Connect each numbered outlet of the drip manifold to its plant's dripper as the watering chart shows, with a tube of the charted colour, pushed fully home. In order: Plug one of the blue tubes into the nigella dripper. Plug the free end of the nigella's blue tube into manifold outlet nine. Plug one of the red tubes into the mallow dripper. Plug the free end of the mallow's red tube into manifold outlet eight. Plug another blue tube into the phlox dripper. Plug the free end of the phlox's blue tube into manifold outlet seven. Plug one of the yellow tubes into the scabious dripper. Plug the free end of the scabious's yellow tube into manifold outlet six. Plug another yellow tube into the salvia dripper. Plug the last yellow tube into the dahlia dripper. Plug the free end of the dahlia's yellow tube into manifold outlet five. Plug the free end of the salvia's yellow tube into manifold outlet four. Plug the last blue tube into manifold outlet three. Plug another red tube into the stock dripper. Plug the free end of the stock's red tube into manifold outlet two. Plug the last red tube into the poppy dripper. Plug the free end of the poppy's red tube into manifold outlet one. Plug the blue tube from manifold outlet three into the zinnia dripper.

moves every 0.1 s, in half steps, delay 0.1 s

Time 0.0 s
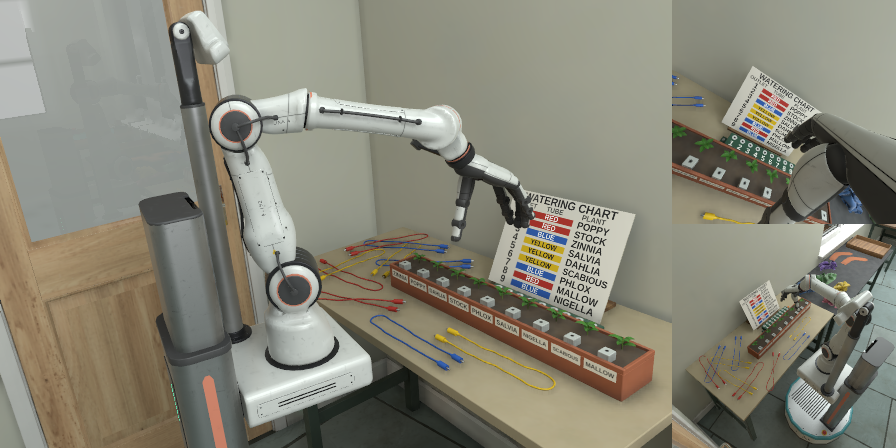C519 R577618562500600500591500542136t521485675i530648677m506649678r482650673l460647646e448540528

hold
R499496499
R499484499e500486500
R500470500e500468500
R501456499e500458500
R500450500e500458500
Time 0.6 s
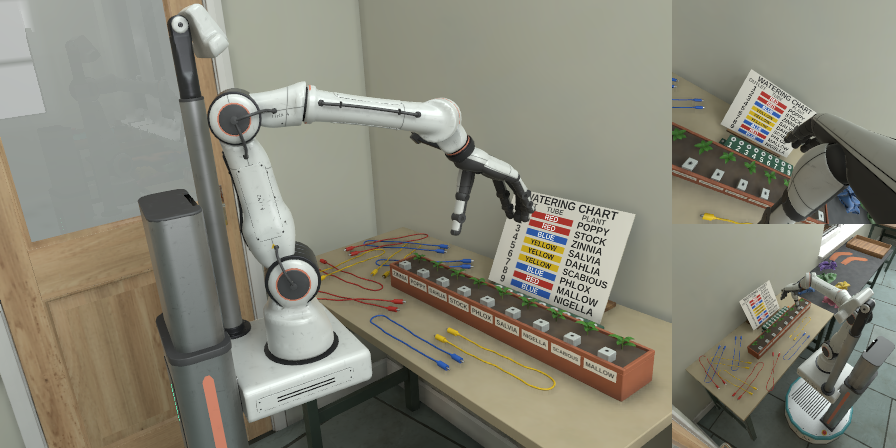C519 R577613562500600500591500542136t521485675i530648677m506649678r482650673l460647646e448537528

R500450500e500460500
R500456500e500460500
R499460499e500460500
R499462499e500460500
R500458500e500460500
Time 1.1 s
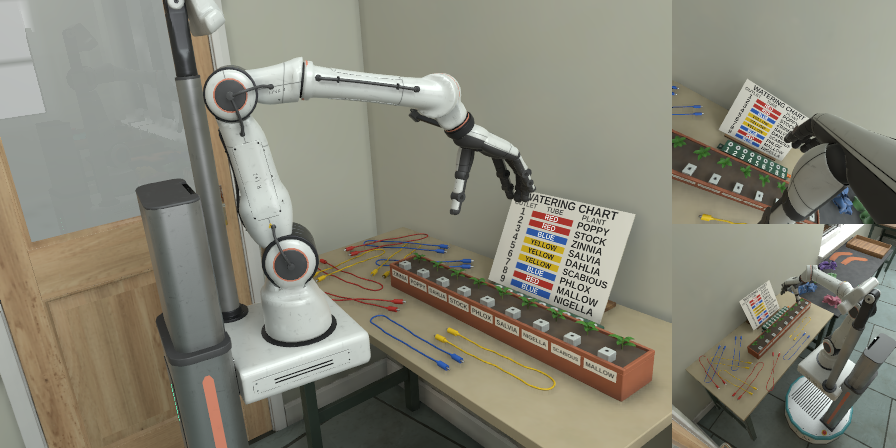C519 R577602562500600500591500542136t521485675i530648677m506649678r482650673l460647646e448526528

R500460500e500460500
R499460499e500460500
R499460499e500458500
R500462500e501458501
R500474500e503462500
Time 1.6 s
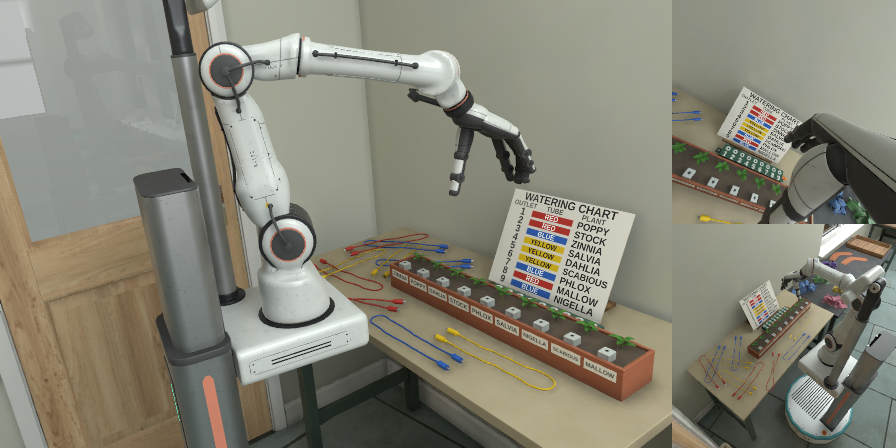C519 R577591562500600500591500542136t521485675i530648677m506649678r482650673l460647646e448515528

Re501478501
R500498497
hold
hold
hold
hold
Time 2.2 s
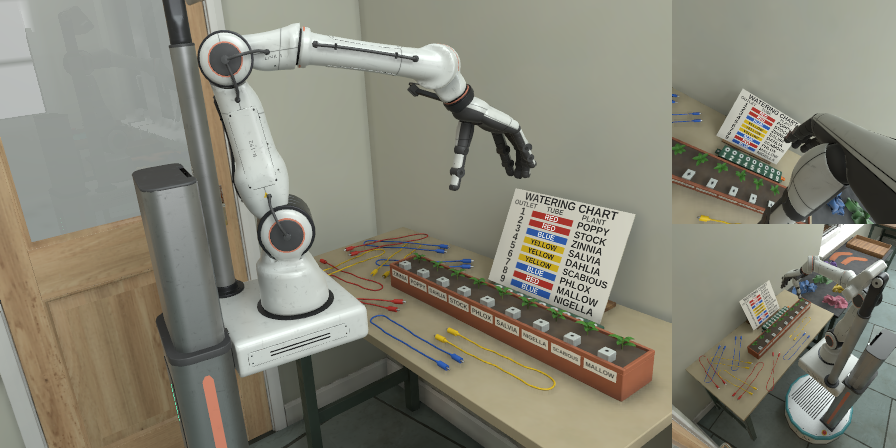C519 R577588562500600500591500542136t521484675i530648677m506649678r482650673l460647646e448509528

Ri499500500m500493500r500499500
Ri496500500m500459494r500474501l501492504
Ri494500500m501425465r501432485l504456509
Ri493500499m503430440r503414443l509417484
Rm504462440r503444429l509422443
Rm502489465r502480449l505462437
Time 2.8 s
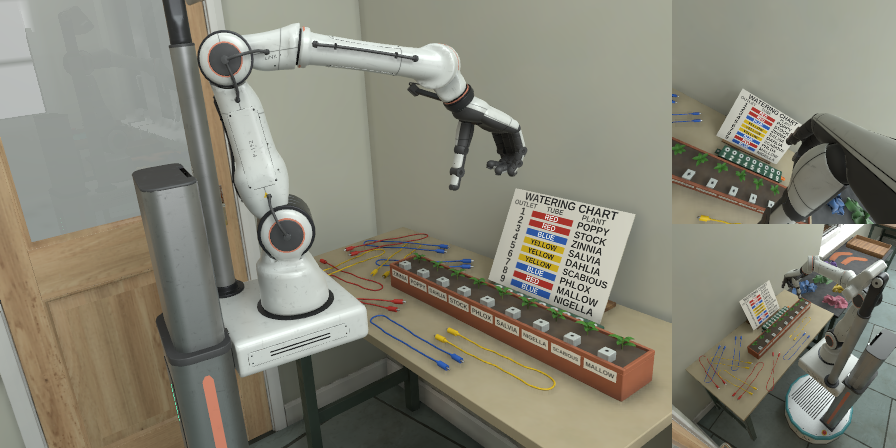C519 R577588562500600500591500542100t521484675i522646677m508567628r484563633l467574642e448509528

Rm500498488r501498482l501495460
Rm500499497r501500497l500501489
R500498500t500502500i500499500r500501493l501501494
R500488500t500507501i500494500m500500499
R499478499t500512501i500491500
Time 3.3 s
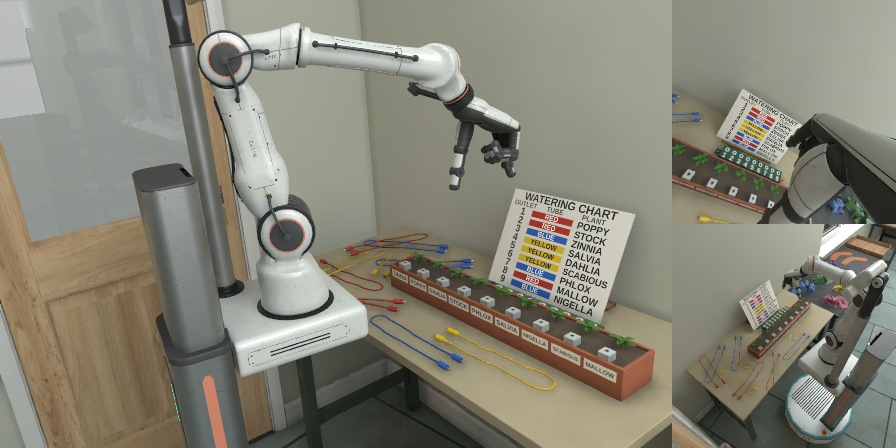C519 R577587562500600500591500542093t522486676i522640679m509562606r486557596l470555586e448509528

R499482499t500515501i500492499
Rt500513500i500491499
Rt500512500i500489500
Rt500512500i500488500
Rt500512500i500488500
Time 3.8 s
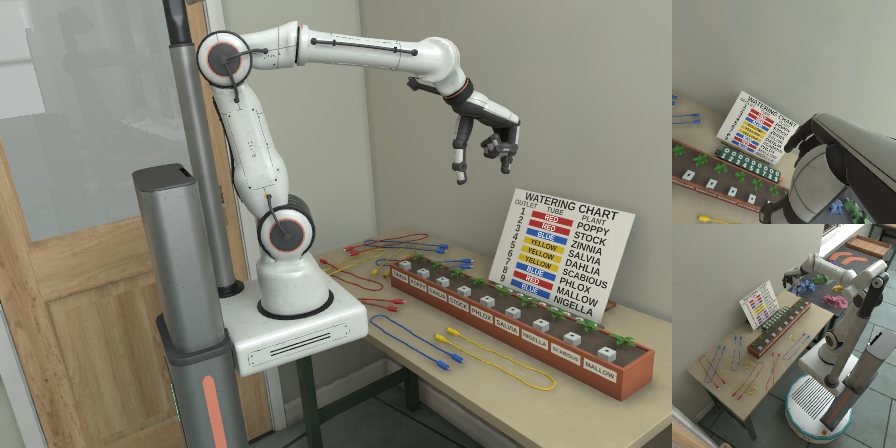C519 R577585562500600500591500542064t522507677i522624678m509562606r486557594l470556584e448510528

Rt500511500i500489495 B498504500
Rt500509496i500488487 B493515500
Rt500509490i502488480 B487529500
Rt501510483i502490485 B482541500
Rt501506487i502490492 B480546500
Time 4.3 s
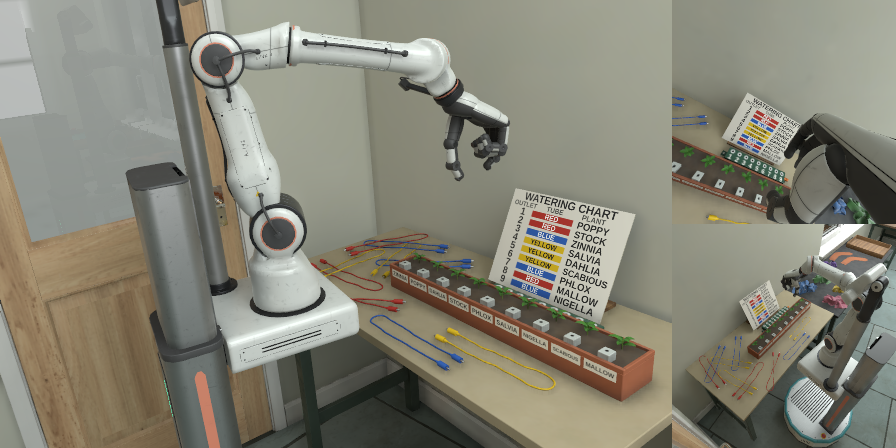C519 R570585567500600500591500542035t522525669i523602660m509562606r486557594l470556584e442510533

Rt500504490i500496498 B480546500
Rt501507494i500496500 B483537500
R503500497t500506499i500499500 B489525500
Rt500505501i501493498m500500498r500500498l500500499 B496510500
Rt500498499i500498500m501500500r500500499l500500501
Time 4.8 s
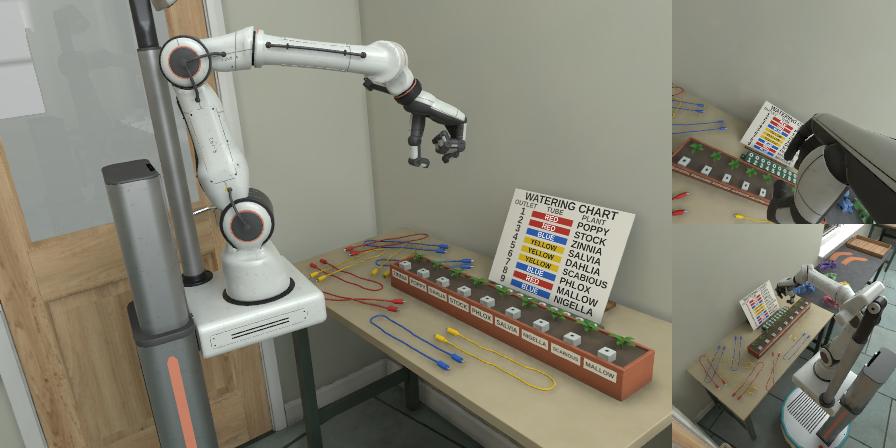C519 R553584582501600500591499542021t523536657i524595657m509562605r486557594l470556584e425510548

Rt501500497m500500501r500500501
Rt501500498r500500501
Rt501504499i500499500
Rt501511497i502490496m500500497r500501497l501500497
Rt500504500i500499500m500501500r500500499l501500500
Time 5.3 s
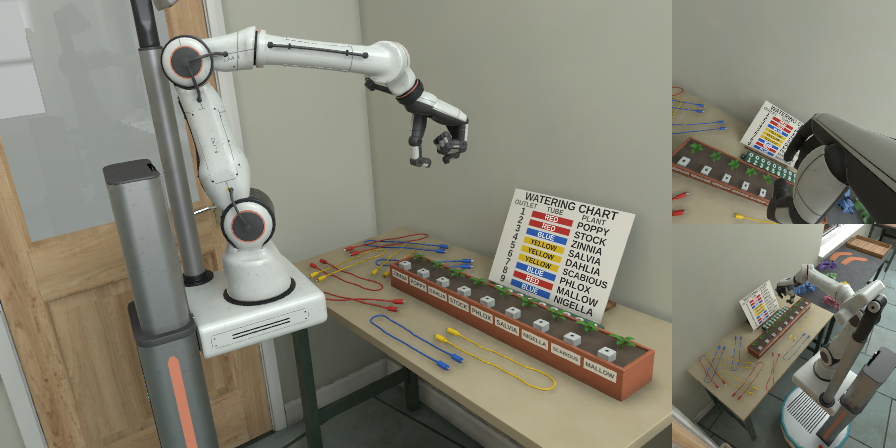C519 R554585582500600500591500542018t524538654i524592656m509562605r486557594l470556585e425510548

Rt500505499i500497499m500500499r500500499l500500499
Rt500497502i499505502m500500502r500500501l500500501
Rt500498501r500500501
hold
R501502496
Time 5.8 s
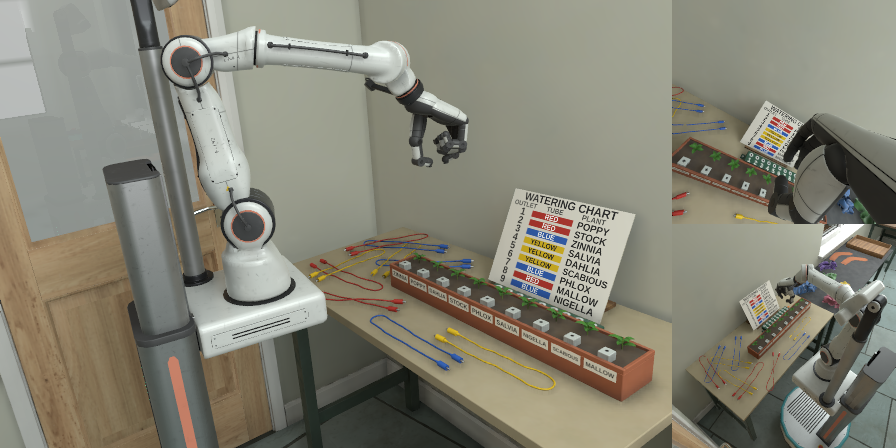C519 R554585582500600500591500542014t524541655i525592657m509562605r486557594l470556584e425510548

R508506489497504500500
R517514477496508499500
R526520464493510499500
R533526451491514497500
R539532443490518496500
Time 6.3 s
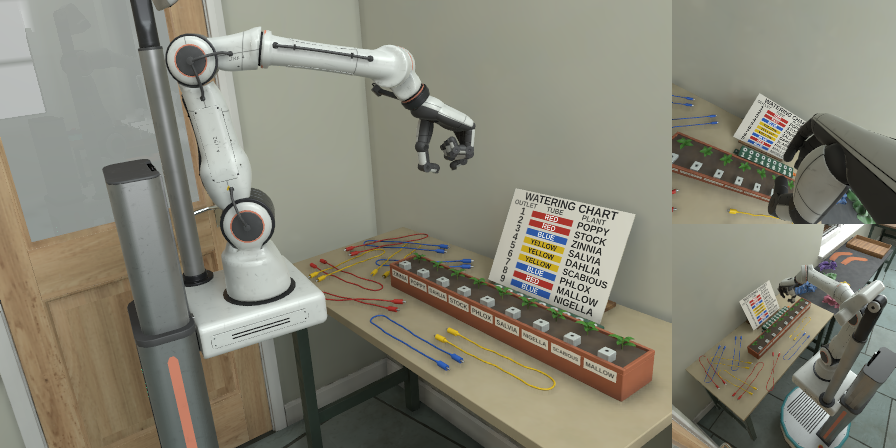C519 R558588577501600497593501538015t524541655i524592657m509562606r486557594l470556584e427509549

R543538433487518496500
R548540424484520493500
R554544416484520490500
R554548410483520489500
R554550404481518488500
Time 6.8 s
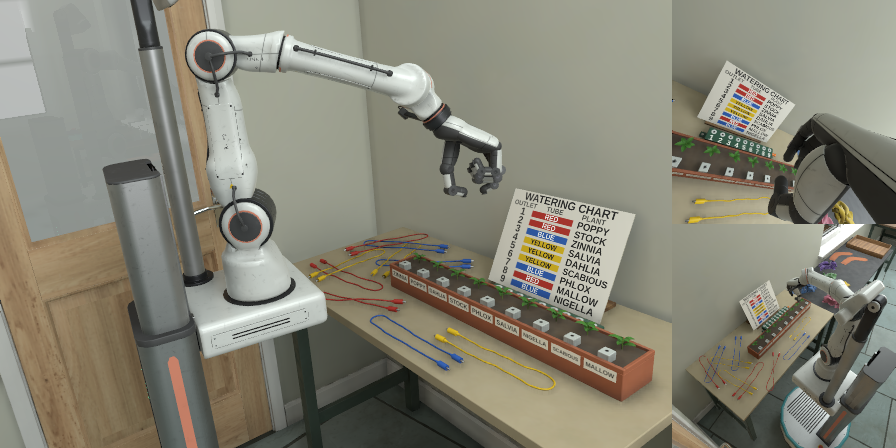C519 R572599554503599485598500519015t524541655i524592657m509562606r486557594l470556584e437508550

R554552404483516486500
R554554402484512485500
R552556406483506483500
R548558413486500483500
R540558424488494483500
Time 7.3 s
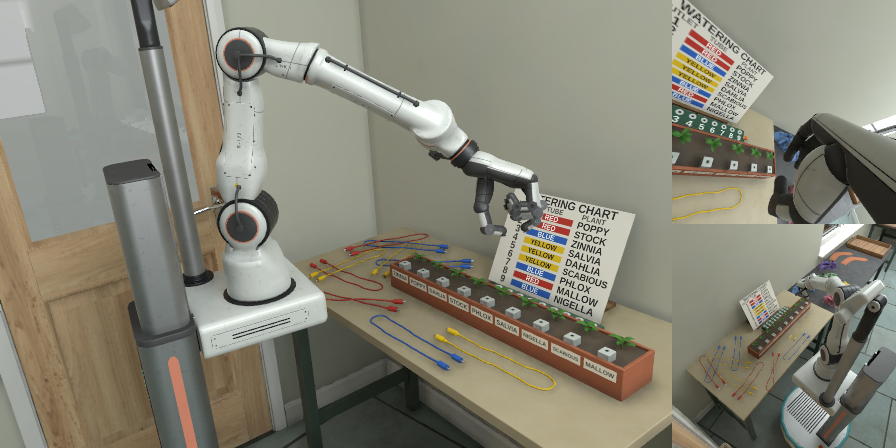C519 R587615528511595471599491509015t524541655i524592657m509562606r486557594l470556584e453509549

R533558434491488486500
R525556449496482487500
R516554457498478490500
R508554469501476493500
R500552483506474494500
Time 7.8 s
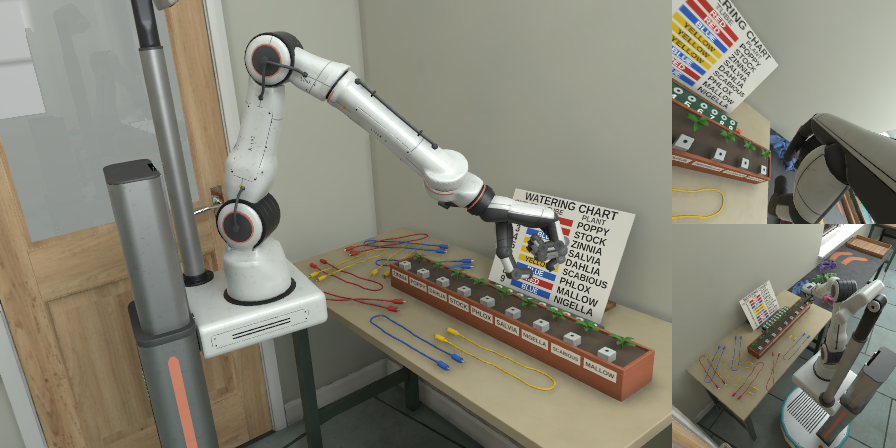C519 R595630515523592469596483521015t524541655i524592657m509562606r486557594l470556584e469512543

R493550493506472494500
R487546502507470496500
R483540509508470494500
R480532512508470494500
R479526513507472493500
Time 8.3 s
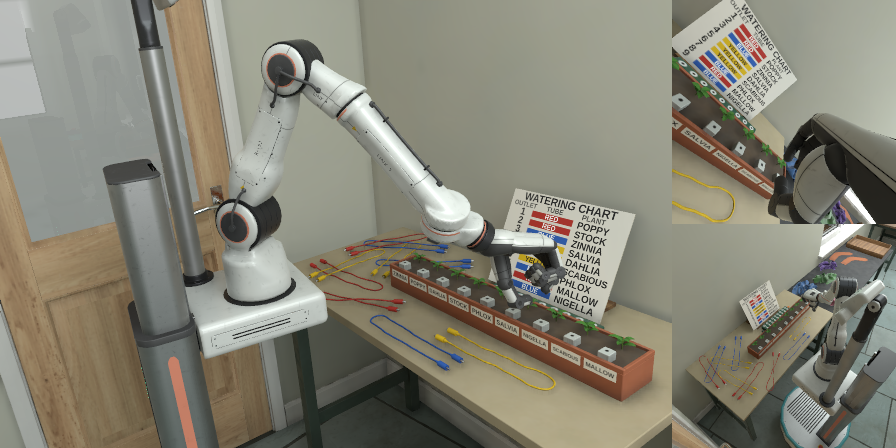C519 R593644514535592483585476547015t524541655i524592657m509562606r486557594l470556584e478517535

R482516513507474490500
R482510513507474490500
R483506512505476489500
R487500510505478489500
R487498510504480490500
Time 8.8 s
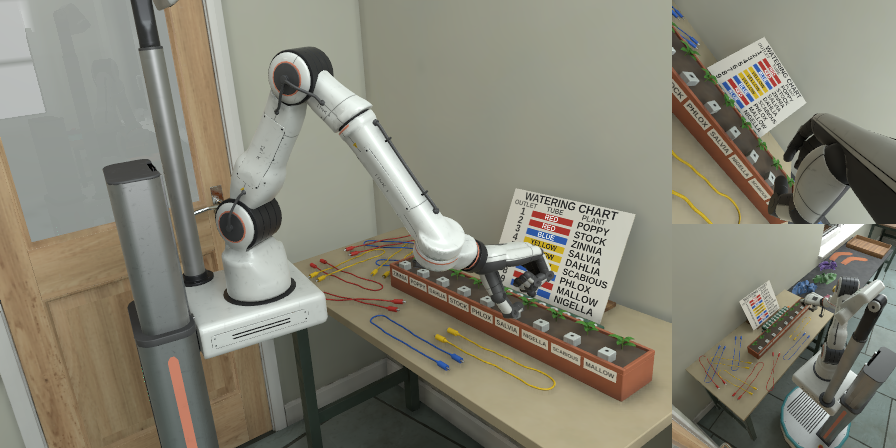C519 R589648518547588497568466565015t524541655i524592657m509562606r486557594l470556584e482521528

R487496507503484489500
R487496507501486490500
R490496507503488491500
R493496504501490493500
R494496503501492496500
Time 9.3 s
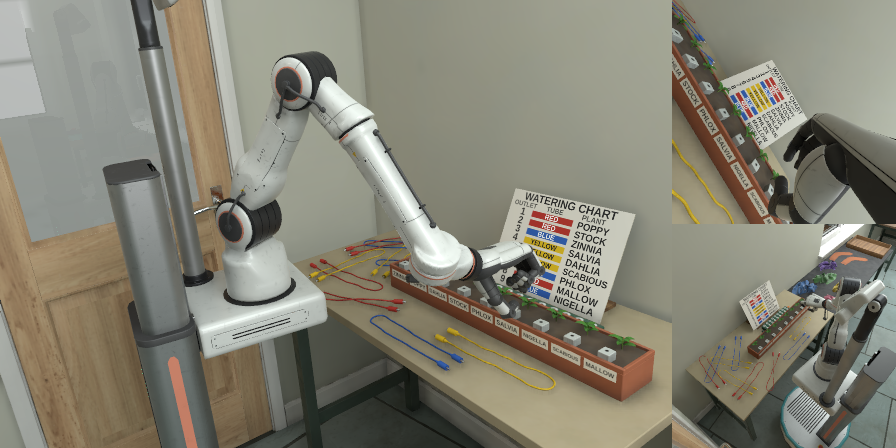C519 R587647521555583505555459573015t524541655i524592657m509562606r486557594l470556584e484523524

R494496503501496496500
hold
hold
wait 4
R497496503
hold
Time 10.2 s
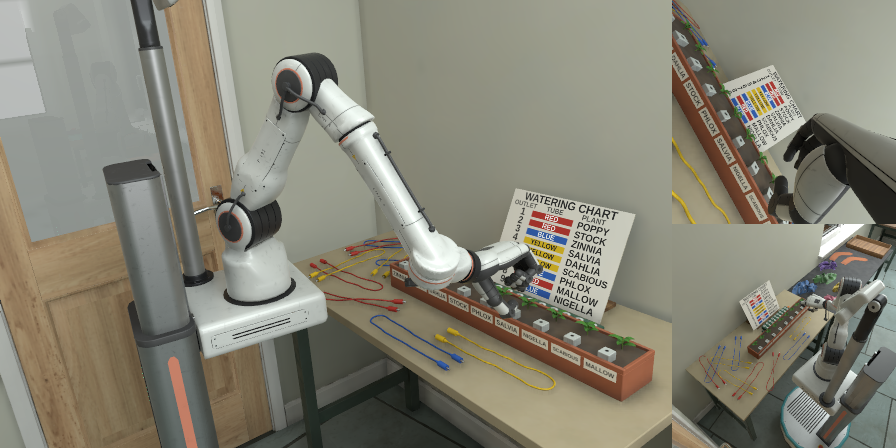C519 R586646521557582507552458574015t524541655i524592657m509562606r486557594l470556584e484524523

hold
R497500500500498500500
hold
R500512500
R500526500
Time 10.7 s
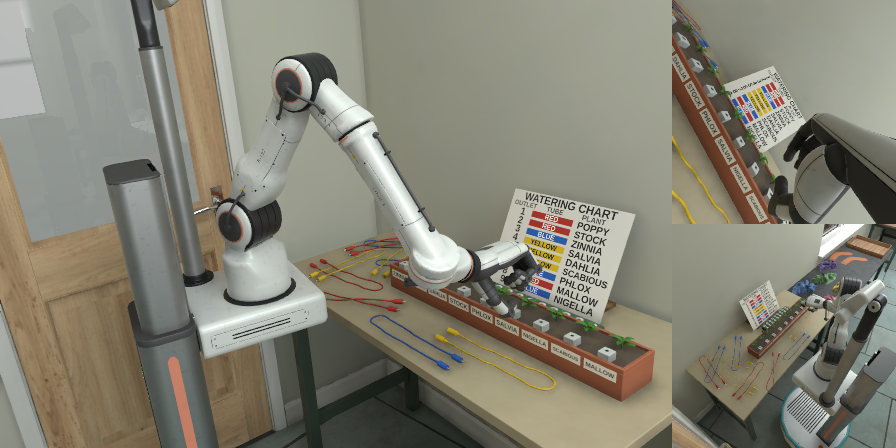C519 R586646521557582507552458575015t524541655i524592657m509562606r486557594l470556584e484523523

R500532500
R497530500500500500500
R497520500
R497508500
hold
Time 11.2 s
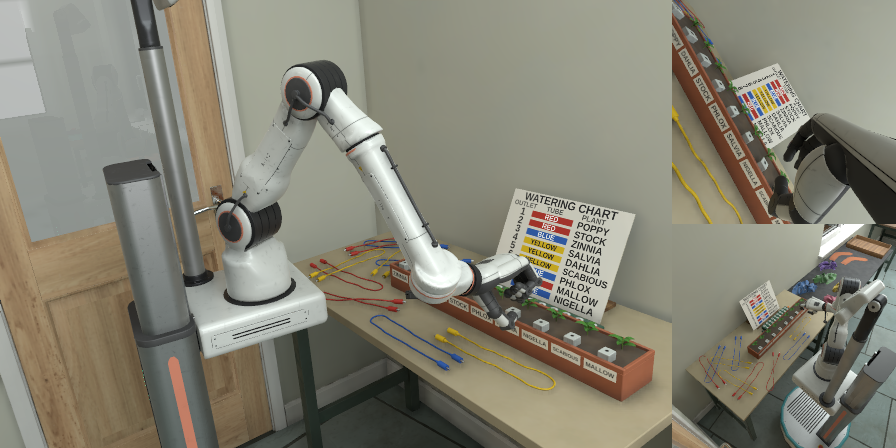C519 R586654521556582508551458575015t524541655i524592657m509562606r486557594l470556584e488527520

hold
R482498507500516506500
R466500515502532513500
R458500521500544517500
R459500522500554520500
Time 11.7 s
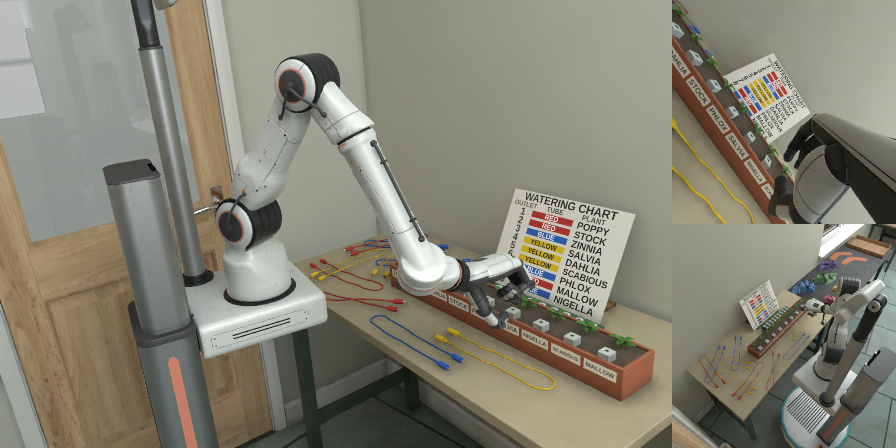C519 R582654522552586500565460565015t524541655i524592657m509562606r486557594l470556584e485524524

R464500520502558521500
R471502516503556520500
R478504512503550517500
R483504509503544514500
R486502509504542513500
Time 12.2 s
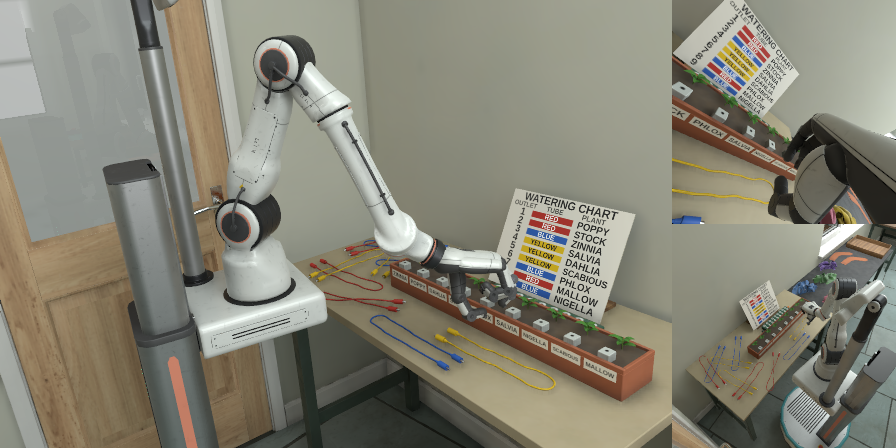C519 R573656525531593483594473522015t524541655i524592657m509562606r486557594l470556584e474515539

R487500507506540508500
R485500507506536508500
R483502506507534507500
R485502505507536507500
R483502506507536504500
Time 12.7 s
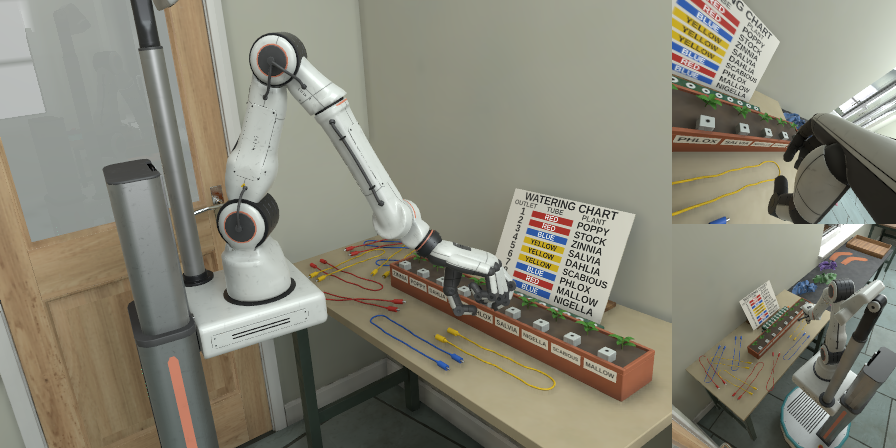C519 R568657527517597482597480485015t524541655i524592657m509562606r486557594l470556584e471513546

R482500507506536503500
R477500506506538503500
R476500507509540503500
R470502510508544500500
R466502512510552498500
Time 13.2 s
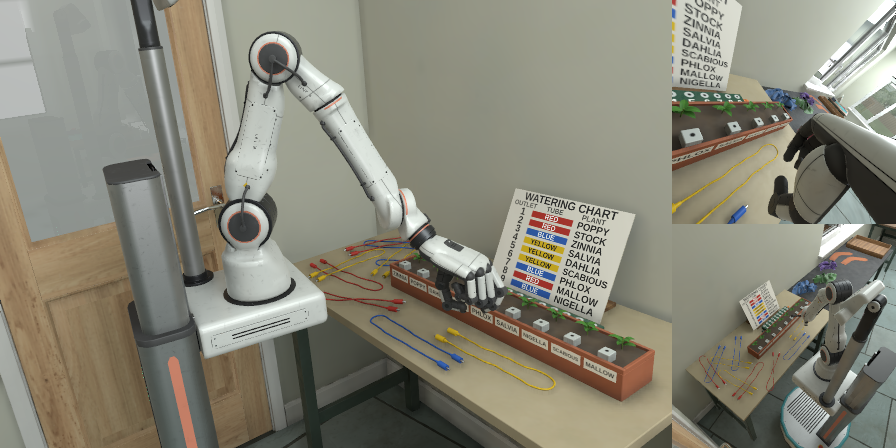C519 R562657529509599486585485450015t524541655i524592657m509562606r486557594l470556584e469512550

R459504513510558496500
R456508513511560491500
R456512513511562488500
R461516512511560486500
R463522512511560483500
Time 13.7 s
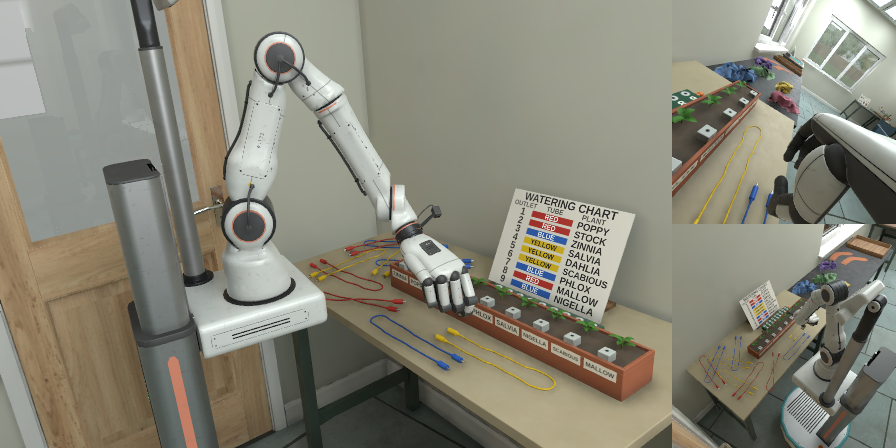C519 R551659534513599493543487411015t524541655i524592657m509562606r486557594l470556584e470512555

R468526510510560481500
R472530509510560479500
R476534507509558476500
R479536507508558474500
R482540507508558474500
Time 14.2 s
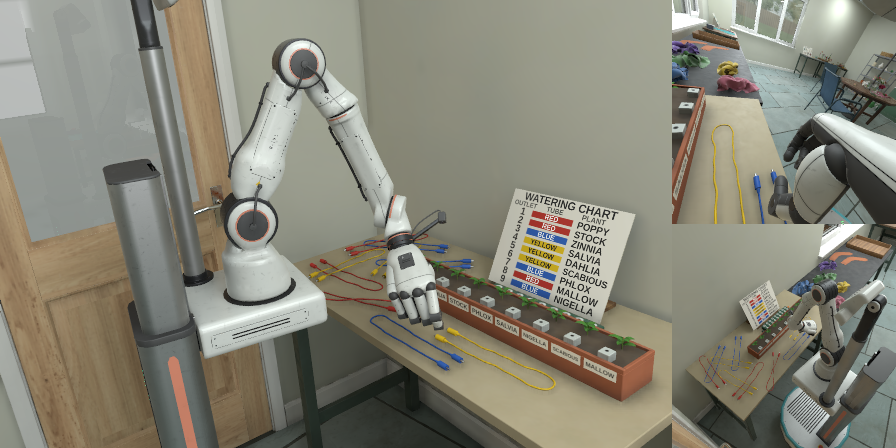C519 R544667537531595490487494401015t524541655i524592657m509562606r486557594l470556584e479517562

R485544507509556473500
R487546507508552474500
R487546507507544479500
R486544506504534484500
R487536504503524489500
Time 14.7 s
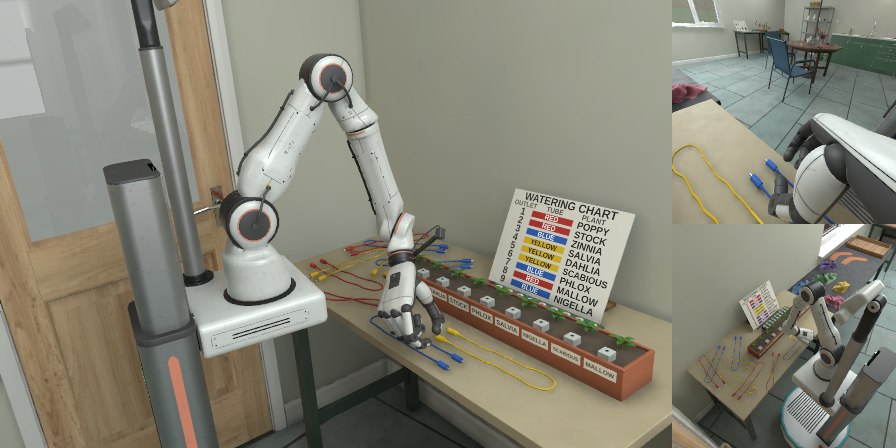C519 R541679538545586477442508419015t524541655i524592657m509562606r486557594l470556584e492526570

R492520503504514493500
R496506501
hold
R499500499500500500500
hold
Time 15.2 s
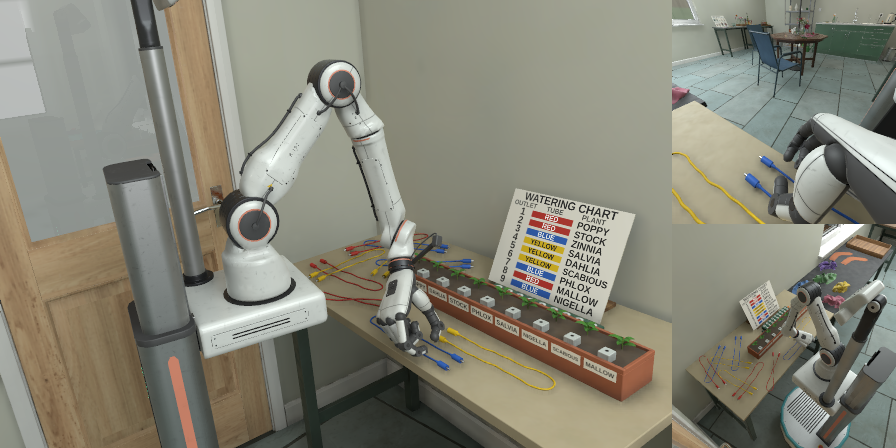C519 R539683539547585474436512424015t524541655i524592657m509562606r486557594l470556584e496530572

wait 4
R499500496
hold
hold
hold
R508506483
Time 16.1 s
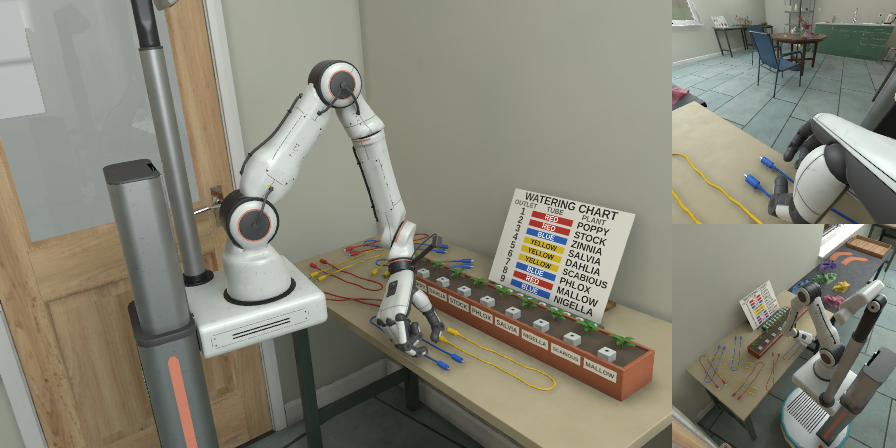C519 R539683538547584474436512424015t524541655i524592657m509562606r486557594l470556584e497530572

R518514464
R523520456500498500500
R522518460500498500500
R512520476
R503520491
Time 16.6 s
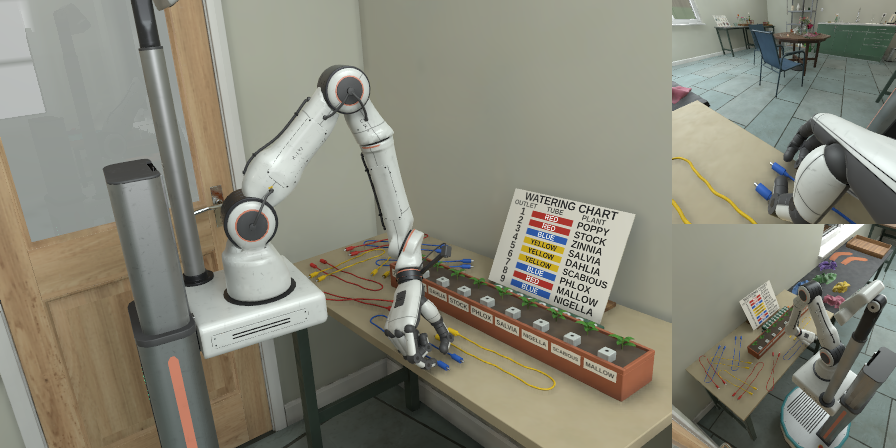C519 R544687530546585474436512424015t524541655i524592657m509562606r486557594l470556584e502533567

R499518499
R499512501
R500510503
hold
R501508501i498502502
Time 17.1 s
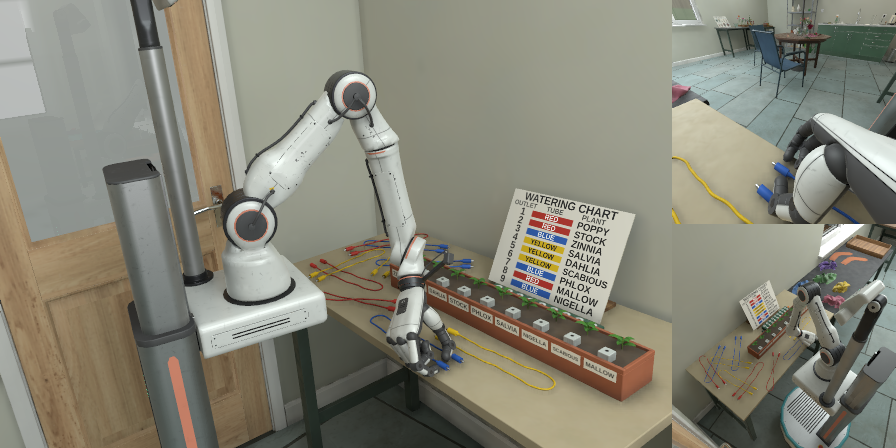C519 R544690529546585473436511424014t524541655i525591655m509562606r486557594l470556584e505536567

hold
Ri498503503
R501510504
R503512506t500503500i499500503
R503512506t500506500i500497502
Rt500505500
Rt500503500i499497501
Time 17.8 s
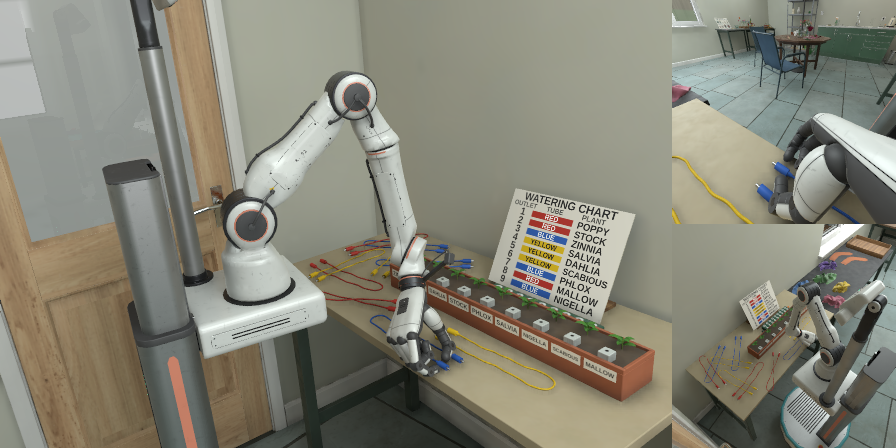C519 R544690529546585473436510423012t524544655i525591655m509562606r486557594l470556584e505537568

Rt500502500i499497502
hold
Rt500502500i500497502
Rt500503500i500498502
Rt500503500i500498502
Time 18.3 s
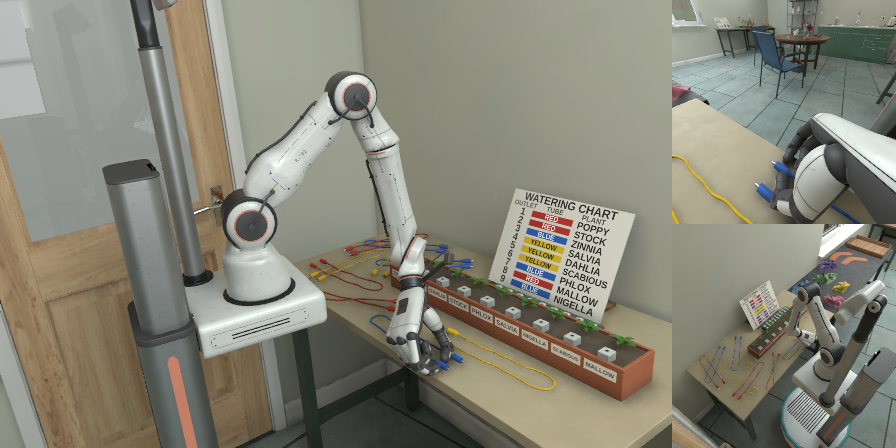C519 R544691529546585473436510423006t524547655i526587655m509562606r486557594l470556584e505537568

Rt500503500i499498502
Rt500503500i499498502
Rt500504500i499498502
Rt500501499i499500501m500500499
Rt501506496i501496499m500500496r500501496l501500497
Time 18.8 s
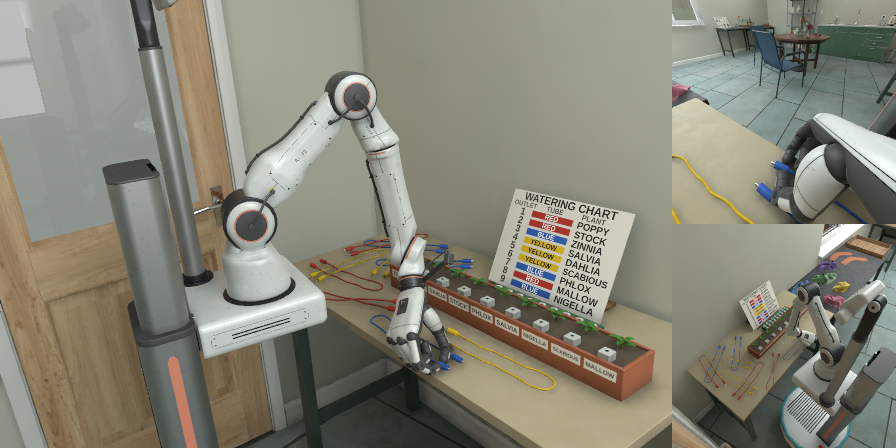C519 R544691529546585473436511424000t524552655i526583655m509562606r486557594l470556584e505537568

Rt502511493i502491496m500499495r500500496
Rt501512494i501490496m500500495r500500496l501501496
Ri501490497m500500495r500500496l501501496
Rm500500496r500500496
Rt502511496m500500496r500501496l500501497
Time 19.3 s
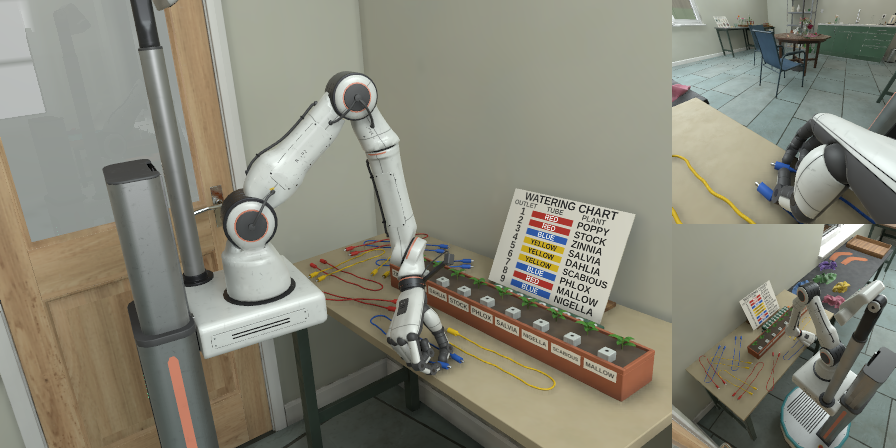C519 R544691529546585474436511424000t524554652i526582653m509562599r486557588l470557580e505537568

Ri501489496m500500496r500501496l500501497
Rm500500496r500501496l500501497
Rt503513495i502487495m500500496r499501496l500501497
R503500503t503514494i503486494m500501497l500501497
R503492503t503515493m500502498r499502498
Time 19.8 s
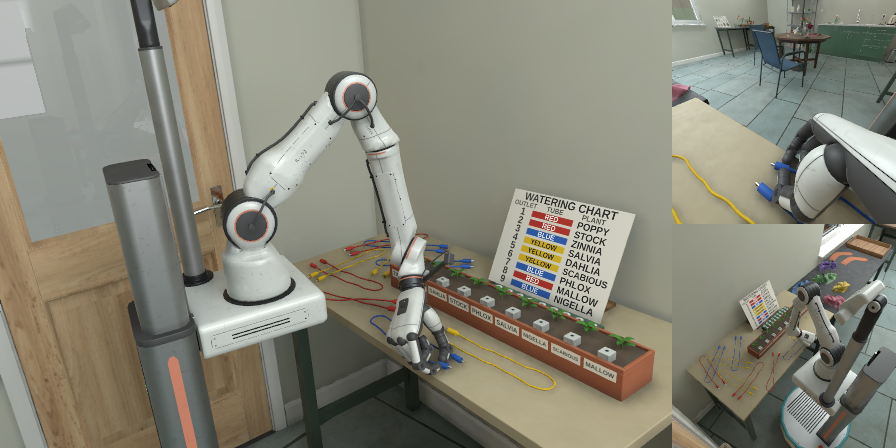C519 R544691529546585474436511424000t524554653i526582654m509562592r486558582l469558575e505537568

R503476500t503516493i503484492m500502498r500502498
R501458499499496501500t502512495i501487494l500501499
R507438498489480512500t501508497i499491496m500501498r500502498l500501498
R514424500478464523500t501507497i499492496l500500499
R516424501471456527500t502509496i502490495
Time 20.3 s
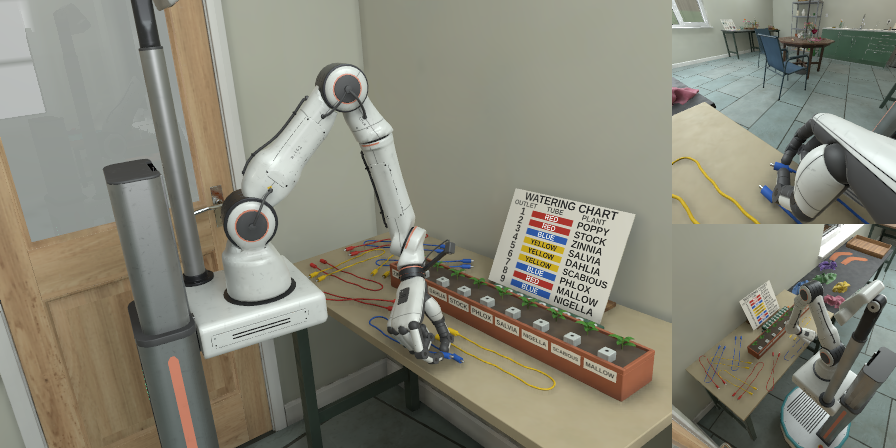C519 R545684530546585474439509421000t524554654i527582656m509564589r486560579l469560572e499531567

R514432500469454529500t502511495i502489494
R514442500469454529500t503513494i503487493m500500501l501500501
R514446500469454529500t503514493i503485492
R516448498467452529500t503516492i503484491
R517452500467452529500
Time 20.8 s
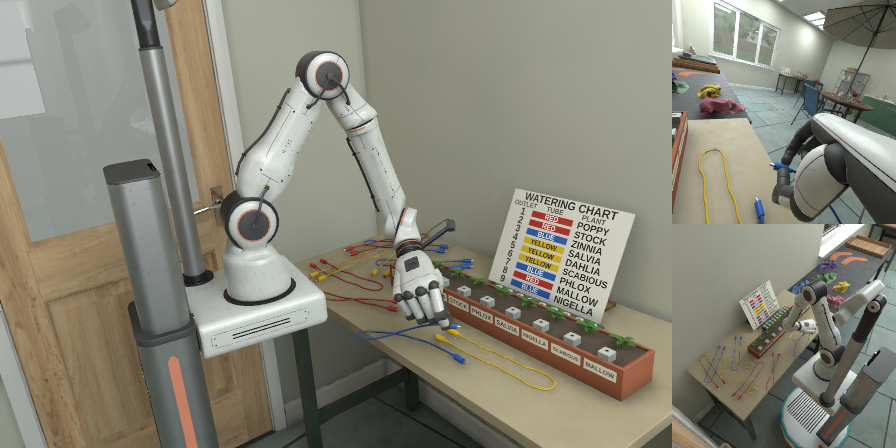C519 R549664529532589468484472405000t525554654i526581656m509564589r486562579l469560572e490524568

R518456501468454527500t503517492i504483490
R523458502468454527500
R528462502468452527500
R534468502469454526500
R538474504468452527500t504519490i495483490
